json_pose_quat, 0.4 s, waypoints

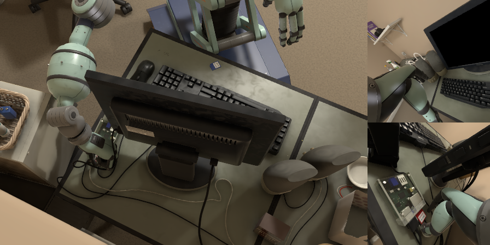R 605 -622 20, 27 -30 -92, 45 88 -16, 18, tips 15 24 124, 15 70 125, 6 44 74, -10 40 66. L 505 -92 329, 0 0 -100, -100 0 0, 96, tips 15 12 123, 21 -106 124, 4 -106 125, -13 -107 122. Camera 1006 -490 1240, -34 10 -94, 33 94 -2
{"right": {"position": [0.605, -0.622, 0.020], "rotation": [0.167, 0.215, 0.955, -0.121], "gripper": 0.018, "thumb": [0.015, 0.024, 0.124], "index": [0.015, 0.070, 0.125], "middle": [0.006, 0.044, 0.074], "ring": [-0.010, 0.040, 0.066]}, "left": {"position": [0.505, -0.092, 0.329], "rotation": [0.001, -0.708, 0.706, 0.000], "gripper": 0.096, "thumb": [0.015, 0.012, 0.123], "index": [0.021, -0.106, 0.124], "middle": [0.004, -0.106, 0.125], "ring": [-0.013, -0.107, 0.122]}}

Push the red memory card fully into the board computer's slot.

{"right": {"position": [0.600, -0.628, 0.021], "rotation": [0.171, 0.214, 0.955, -0.116], "gripper": 0.013, "thumb": [0.015, 0.025, 0.125], "index": [0.015, 0.068, 0.125], "middle": [0.005, 0.044, 0.074], "ring": [-0.010, 0.040, 0.067]}}
